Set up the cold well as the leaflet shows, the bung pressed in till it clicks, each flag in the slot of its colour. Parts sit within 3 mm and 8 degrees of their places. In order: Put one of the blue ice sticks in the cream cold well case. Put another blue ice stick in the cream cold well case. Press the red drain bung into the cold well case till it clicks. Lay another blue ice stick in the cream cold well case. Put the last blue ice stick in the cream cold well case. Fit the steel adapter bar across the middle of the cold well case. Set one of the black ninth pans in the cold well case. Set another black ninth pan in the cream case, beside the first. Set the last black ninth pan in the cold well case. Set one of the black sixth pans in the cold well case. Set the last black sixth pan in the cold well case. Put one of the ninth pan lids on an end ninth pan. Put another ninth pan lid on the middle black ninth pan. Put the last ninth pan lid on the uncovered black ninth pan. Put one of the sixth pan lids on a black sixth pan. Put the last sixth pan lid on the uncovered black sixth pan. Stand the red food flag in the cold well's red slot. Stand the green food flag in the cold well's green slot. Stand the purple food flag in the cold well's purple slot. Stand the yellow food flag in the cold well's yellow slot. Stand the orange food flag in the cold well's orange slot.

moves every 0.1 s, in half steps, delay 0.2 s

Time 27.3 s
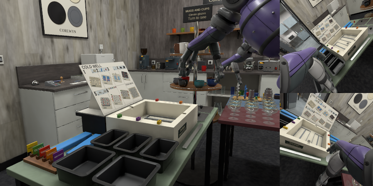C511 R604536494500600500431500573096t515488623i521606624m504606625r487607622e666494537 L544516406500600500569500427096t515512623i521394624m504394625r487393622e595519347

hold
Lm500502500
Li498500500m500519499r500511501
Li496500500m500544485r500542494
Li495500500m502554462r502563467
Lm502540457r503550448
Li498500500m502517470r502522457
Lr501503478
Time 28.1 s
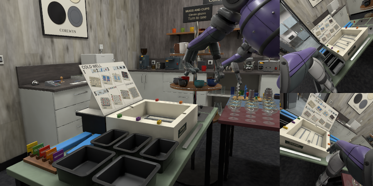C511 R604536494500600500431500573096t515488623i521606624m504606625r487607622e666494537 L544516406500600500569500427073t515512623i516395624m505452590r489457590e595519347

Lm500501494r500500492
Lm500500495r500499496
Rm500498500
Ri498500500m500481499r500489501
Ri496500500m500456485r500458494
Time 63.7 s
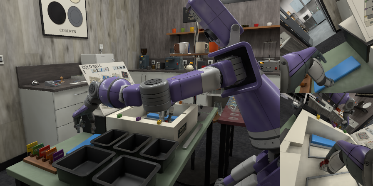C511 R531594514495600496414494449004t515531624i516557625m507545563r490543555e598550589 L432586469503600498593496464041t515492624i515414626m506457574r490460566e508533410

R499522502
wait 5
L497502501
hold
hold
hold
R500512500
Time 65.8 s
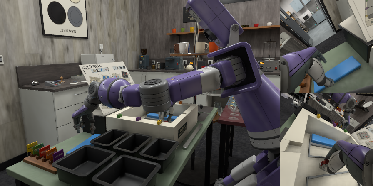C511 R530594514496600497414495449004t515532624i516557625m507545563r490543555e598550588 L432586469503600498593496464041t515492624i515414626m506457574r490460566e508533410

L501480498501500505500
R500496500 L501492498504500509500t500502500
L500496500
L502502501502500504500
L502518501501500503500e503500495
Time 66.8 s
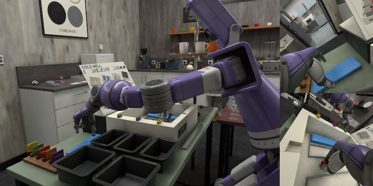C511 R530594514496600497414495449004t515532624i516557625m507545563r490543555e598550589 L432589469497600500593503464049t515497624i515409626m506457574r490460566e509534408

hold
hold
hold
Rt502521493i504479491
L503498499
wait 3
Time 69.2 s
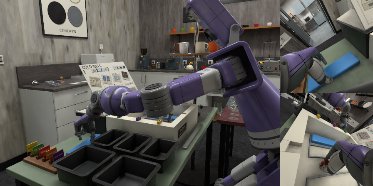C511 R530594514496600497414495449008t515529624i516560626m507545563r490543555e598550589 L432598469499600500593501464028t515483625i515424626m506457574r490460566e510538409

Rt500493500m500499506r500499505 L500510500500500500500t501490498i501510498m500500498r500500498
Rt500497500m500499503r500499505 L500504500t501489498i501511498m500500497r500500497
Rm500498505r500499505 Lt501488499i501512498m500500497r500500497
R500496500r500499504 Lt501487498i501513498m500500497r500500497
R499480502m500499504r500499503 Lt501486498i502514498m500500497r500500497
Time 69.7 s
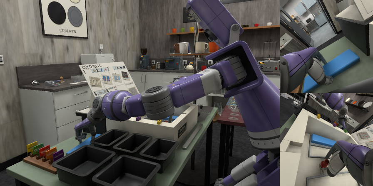C511 R531594514496600497414495449022t515521624i515572626m507544569r490542562e598550589 L432600469497600501593503464029t515484624i515424625m506457572r490460564e510539409

R500462504 L500500500t501485498i502515498m500500497r500500497
R506452522500506500500m500501502e508466519 L500490500t501484497i502516497m500500497r500500497e498488496
R511452544500512500500 L500474500t501482497i502517497m500500497r500499497
R517446569500518500500 L500446500i502518496m500500497
R521442585500524500500 L501426498
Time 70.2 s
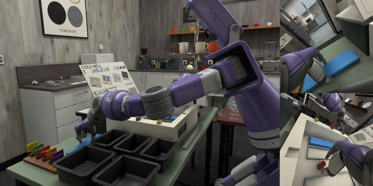C511 R531585519496600497412495453022t515521624i515572626m507543574r490540566e600544592 L432598469497600501593503464028t515483624i515424625m506456567r490459559e510538408

R522444595501526498500 L511408490500506500500m500499498r500499498
R523448598501526498500 L523404477500514500500
R524458600501526498500 L541412459502522501500
R526472601500526500500e584462511 L556430449500530500500
R527484607500530500500e587464506 L558438465500532500500
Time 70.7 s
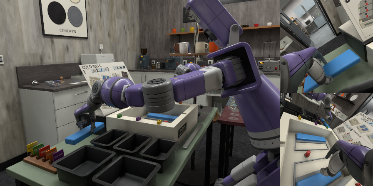C511 R537571544496600498403495474022t515521625i515572626m507544574r490540566e620533599 L437577465496600501590504456029t515484624i516424625m506455564r490458556e513529399

R528492610501530498500 L558448493502532501500
R527502611501530498500 L560462529502532501500
R524508608501530498500 L564476552500534500500
R525520606501528498500 L569488564501536498500
R525526606502528501500 L570494565501538498500
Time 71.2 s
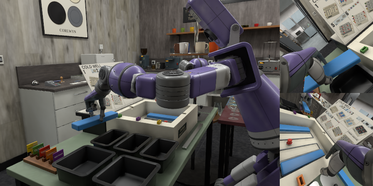C511 R543569570496600499400496499022t515521624i515572626m507544574r490540566e641525599 L451565464495600503575505434029t515484624i516424625m506455564r490458556e519525389

R527532607502528501500 L573498569503538499500e490498513
R524534605503528499500 L573498569502538501500t502481497m500499499r500499499
R518534599501528498500 L572498566502538501500
R508532588500526500500 L572498566501538498500
R487528569500522500500 L571498568501538498500
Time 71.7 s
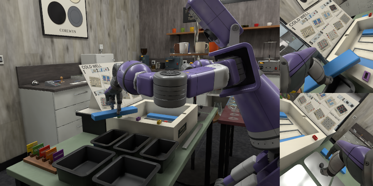C511 R550578601497600501404496527022t515521625i515572626m507544574r490540566e650524597 L472564484496600505545506411029t515484624i516424625m506455563r490457555e516525393

R464524548503516499500 L571498568503538499500
R437524539503510499500e433524514 L569498567503538499500
R417528541502506501500 L572500566503538499500e476506548
R409530543 L570510565503536499500e477508549
R415528540 L569522567503536499500e479516555
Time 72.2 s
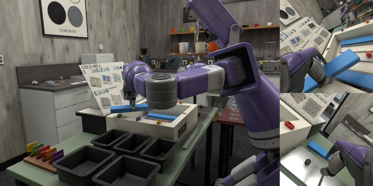C511 R541584614497600501408497539022t515521625i515572626m507544574r490540566e636529600 L490564501498600507514507401029t515484624i516424625m506454563r490457555e510529403

R433522530 L572536566501538498500
R453514521 L570542565501538498500
R476508509 L572546566503538499500
R492502502 L572546566503536499500
L567542563502534501500
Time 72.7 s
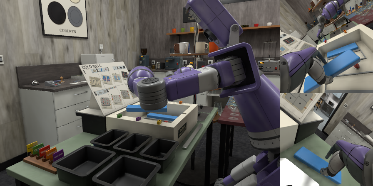C511 R523591623497600501408497540022t515521625i515572626m507544574r490540566e620534599 L510574521502600509476509403029t515484624i516424625m506454563r490457555e505536420

L563542559502534501500e499526572
L546534544503524499500e501518552
L530526527501516498500
L515514514
hold
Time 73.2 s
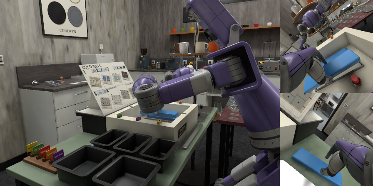C511 R523591623496600502408496540022t515521625i515572626m507544574r490540566e620534599 L524584533504599509453510412029t515484624i516424625m506454563r490457555e505542436

L500498500502500501500
hold
Rt500499500i500502500 L500500500
Rt500493500i500507500 L500510500501500498500
Rt500488500i500512500 L500520500
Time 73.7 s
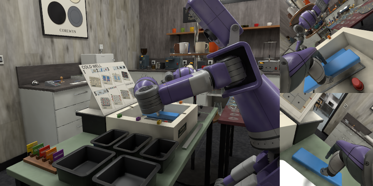C511 R523591623496600502408496540022t515521624i515573626m507544574r490540566e620534599 L525585535505599509451510413029t515484624i516424625m506454563r490457555e505543437

Rt500484500i500516500 L498526499502498497500
L500528500504498498500
L500522500
L500518500
L496510502
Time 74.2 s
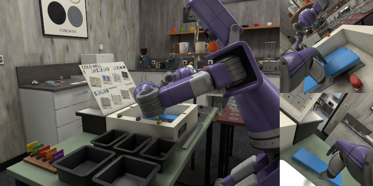C511 R523591623496600502408496540048t515504625i515590626m507544574r490540566e620534599 L525592535506599511452513413029t515484624i516424625m506454563r490457555e507547436

L495504501
L496504500499500502500
L499506497497500505500
L503506499492500509500
L505506503486500512500
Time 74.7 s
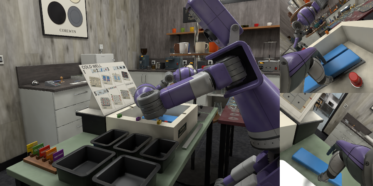C511 R523591623496600502408496540049t515503625i515591626m507544574r490540566e620534599 L524594535505599510452511413029t516483624i516424625m506454563r490457555e507548436

hold
L502500501496500502500
hold
hold
R500514500t500502500 Lt502486498i501514498
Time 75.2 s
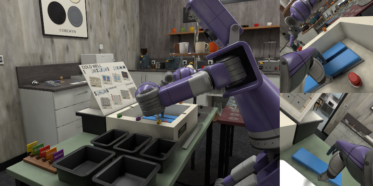C511 R523591623496600502408496540049t515503625i515591626m507544574r490540566e620534599 L525595535499600504452503413029t516483624i516424625m506454563r490457555e506546440

R499530502t500504500i500498500 L500498500t500495500i500505500
R499538502t500504500 Lt500501500i500499500
R500538500t500504500i500498500 L500494500t500501500i500499500
R500530500t500504500i500498500 L500488500t500502500i500498500
R500520500t500504500i500498500 L500482500t500502500i500498500
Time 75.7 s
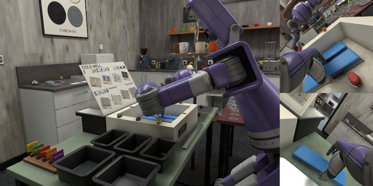C511 R523599623497600502408496540043t515508624i515589626m507544574r490540566e619537598 L525594535499600504451503413032t516485625i515422626m506454563r490457555e506546440

Rt500503500i500498500 L500488500t500503500i500497500
R500504500t500503500i500497500 L500496500i500498500m500501504r500501503
Rt500503500 Lm500501506r500501505
Rt500503500i500498500 Lm500500506r500501506
Rt500503500i500497500 Lm500500506r500501505
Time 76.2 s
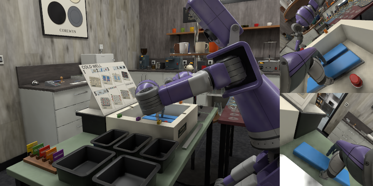C511 R522600623496600502408496540037t515512625i515585626m507544574r490540566e618539598 L525592535499600504452503413036t515488625i515419626m506456566r490458558e506545440

Rt500503500 Lm500501505r500501505
Rt500503500i500497500 L499492495498498499500t500499500m500501504r500501504
Rt500498500i500496500 L492474486
L480464474500490500500
Ri500495500 L466464463503480499500e493474449
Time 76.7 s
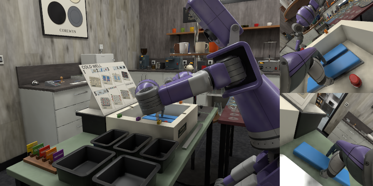C511 R522600623496600502408496540033t515514625i515580626m507544574r490540566e618539598 L524589533500600503453503412035t515488625i515419626m506456574r490459566e505544439

Ri500495500 L456468453503472499500
Ri500494500 L450468447503466499500
Rt500504500i500496499 L448466446504464498500
Rt501510499i501492498m500500498r500500498 L447466445504464498500
R500494500t501517498i501486497m500500497r500500497 L446466442503464499500
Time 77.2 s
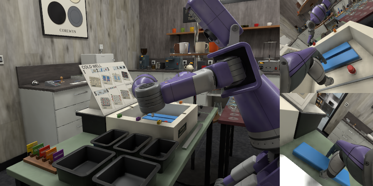C511 R522600623496600502408496540031t515513625i515575626m507544574r490540566e618539598 L511579520499600506480506402035t516488625i515419626m506456574r490459566e505538422

R500480500t501518497i502484496m500500497 L447466445503464499500
R504460498500498500500t501519497i502482496m500500497r500500497 L447466445501464498500
R513442494500494500500m500500497r500500497 L447466445503464499500e518472446
R529424490500490500500m500500497 L448468443503464499500e521472445
R546414481500484500500m500500497r500501497 L448470443502464501500e522476452
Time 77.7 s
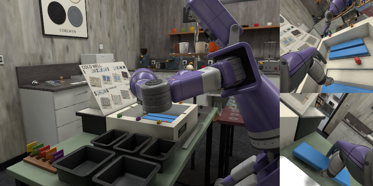C511 R524593622497600502408496538029t515515624i515574625m507544569r490540561e621536599 L498571506498600508511508401035t516488625i515419626m506456574r490459566e510532405

R549412473500478500500 L447470445502464501500
R539414463499476502500m500500497r500501497 L448468446503464502500
R519420453499478502500 L448470443503464502500
R502436450500480500500m500500497r500501498 L448470443502464501500
R488454442500478500500 L447472445502464501500
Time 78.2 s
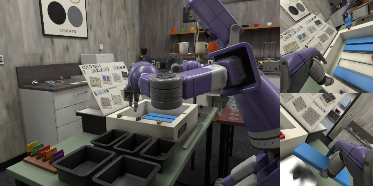C511 R534570613495600502402495519029t515515624i515574625m507544565r490542557e633527600 L483562489494599510546512412035t516488625i515419626m506456574r490459566e516526393

R482472429497474501500 L447470445503464502500
R480486413499470502500 L448470446502464501500
R476494400500466500500e476500502 L447468445502464501500
R475496394500464500500e468498502 L447470445502464504500
R474496391499462502500 L448470443502462504500
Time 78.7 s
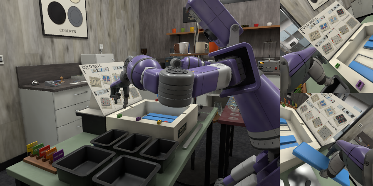C511 R529564591494600500400494492029t515515624i515574625m507544563r490542556e630526601 L468554475490599509573514433035t515488625i515419626m506456574r490459566e521523386

R476498395499464502500 L450472447501464503500
R476498392499462502500 L449470449501466503500
R476500395497464501500 L459478459501474503500
R474502391497462501500 L470482468501480503500
R476510395499464502500 L483490481500488500500
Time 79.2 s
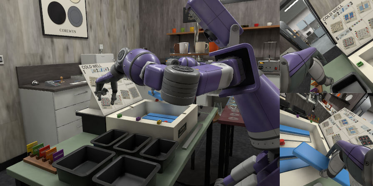C511 R523564564493600498408493462029t515515624i515574625m507544563r490542556e617529600 L456547462485599507588517455035t515488625i515419626m506456574r490459566e523521384

R477520398499464502500e438516484 L494496494500494500500
R476530400499464502500e435518480 L500500500
R476534400499466502500e434524474
R479540403497468501500e435530468
R477542402497466501500e434532463
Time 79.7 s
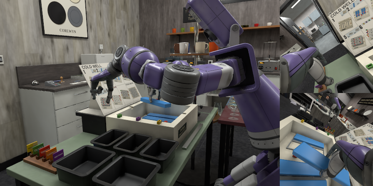C511 R517571537493600495426492434029t515515624i515574625m507544563r490542556e599534594 L454546460484599506590517461035t515488625i515419626m506456574r490459566e523521385

R478544408499468502500e437532458
R480544413499470502500e442530456
R485538428499476502500e454524461
R490532447499482502500e466520471
R492518470499488502500e482512483 Le501494498
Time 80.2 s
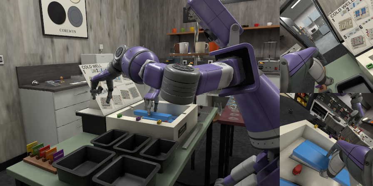C511 R511583513495600492447490416029t515515624i515574625m507544563r490542556e583542583 L454546460484599506590517460035t515488625i515419626m506456574r490459566e523521385

hold
hold
hold
hold
R500512500497502501500
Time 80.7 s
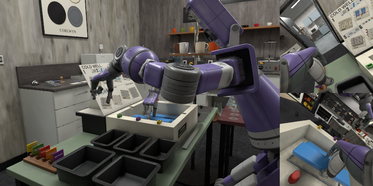C511 R510585509495599491452490413029t515515624i515574625m507544563r490542556e580544581 L454546460484599506590517460035t515488625i515419626m506456574r490459566e523520384

R501524498496502502500
R500530500497502505500
R500528500497500505500
R500524500
R501518498
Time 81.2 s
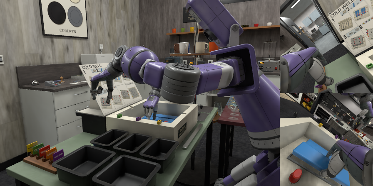C511 R510591509492599489451486414029t515515624i515574625m507544563r490542556e583548580 L454546460484599506590517460035t515488625i515419626m506456574r490459566e523520384

R502510497
R507504497
R507502500499500497500
R503506502501500494500
R500508500510500492500
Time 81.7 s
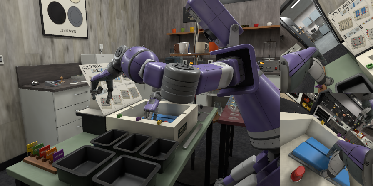C511 R511594509493599488451486414029t514515624i515574625m507544563r490542556e583550580 L454546460484599506590517460035t515488625i515419626m506456574r490459566e523520384

R499506495515500490500
R498504496512500491500
hold
hold
R503500499t502514498i502487498m500501500r500501500
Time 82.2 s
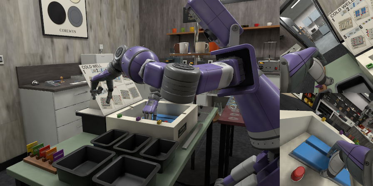C511 R511595509499600496450496413029t514515624i515574625m507544563r490542556e579548578 L454546460484599506590517460035t515488625i515419626m506456574r490459566e523520384

Rt501505500i501495500r500501500
R503498499t500499500i500501500m500499500r500499500
R501494498t500498500m500499500r500499500
R500488500t500498500i500501500
R502480501t500498500i500502500
R506470510500502500500t500497500i500503500
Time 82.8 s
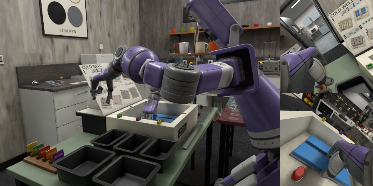C511 R511594508499600496450496413032t514512624i515576625m507544563r490542556e579547578 L454546460484599506590517460035t515488625i515419626m506456574r490459566e523520384

R509464517500508500500t500499500i500504500m500500502r500500502e511476521
R512466523500518500500t501500500m500500506r500499505
R515470530500526500500t501501500r500498506
R516472533499532502500t501501500m500500506r500498506
R516474533499536502500m500500505r500499505
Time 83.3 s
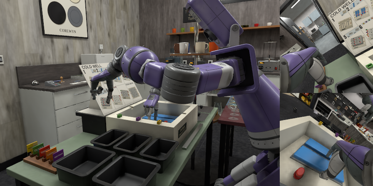C511 R513586513498600496441496420036t514511624i515581625m507544568r490541560e583542583 L454546460484599507590517460035t515488625i515419626m506456574r490459566e523520384

R517474531498538499500m500500504
R517474534500538500500
R517474534500538500500
R518474532499538502500m499500501r500500501
R517474531499538502500
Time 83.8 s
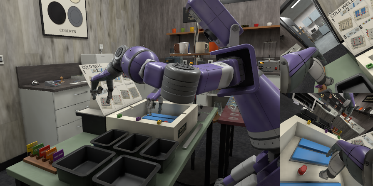C511 R518579522496600497417495445035t515512624i515581625m507543573r490540565e592540590 L454546460484599507590517460035t515488625i515419626m506456574r490459566e523520384

R518474532500536500500m500500501
R517474534500536500500
R516476533500538500500e514484508
R516474533502538501500e513482510
R517474531502536501500
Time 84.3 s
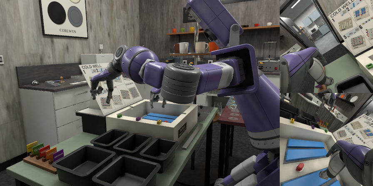C511 R522573530494600498404494474035t515512624i515581625m506543574r490540566e599537593 L454546460484599507590517460035t515488625i515419626m506456574r490459566e523520384

R518474532500538500500
R517472534500538500500
R516474533500538500500
R516474533502538501500
R518474532503538499500
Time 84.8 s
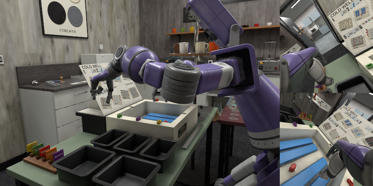C511 R526565539493600500401493508035t515512624i515581625m506543575r490540566e601534595 L454546460484599507590517460035t515488625i515419626m506456574r490459566e523520384

R518474532501538498500
R517474531500538500500
R517476531502536501500e493480500
R515474530502534501500e491476499
R514478527501532498500e493472503
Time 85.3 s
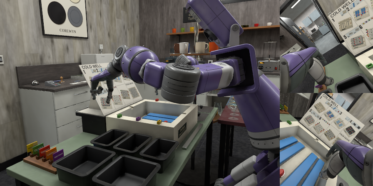C511 R531558548493600503410492543035t515512624i515581625m506543575r490540566e600530595 L454546460484599506590517460035t515488625i515419626m506456574r490459566e523520384

R510482522501526498500e493472500
R507488516503518499500e496476502
R504494509502510501500
hold
R500498500
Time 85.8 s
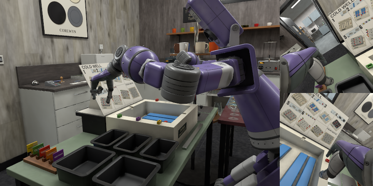C511 R534554554493600506423491563035t515512624i515581625m506543575r490540566e599524596 L454546460484599506590517460035t515488625i515419626m506456574r490459566e523520384

hold
hold
Lt499503500i499496500
Lt499510501i499488501
Lt500518500i500481500
Lt500520498i500481497
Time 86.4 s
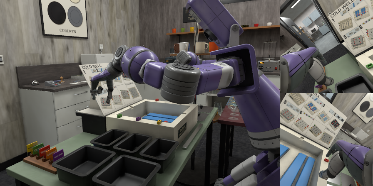C511 R534553554493600506423491563035t515512624i515581625m506543575r490540566e599524596 L454546460484599506590517460041t515491625i515413626m506456574r490459566e523520384

Lt501514497i501488497
hold
hold
Lt500501500
hold
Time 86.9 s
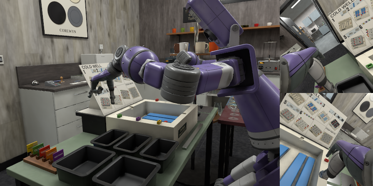C511 R534553554493600506423491563035t515512624i515581625m506543575r490540566e599524596 L454546460484599506590517460072t515512623i515394623m506456574r490459566e523520384

hold
B496500502
B485500507
B472500514
B458500521
B448500527
B442499530
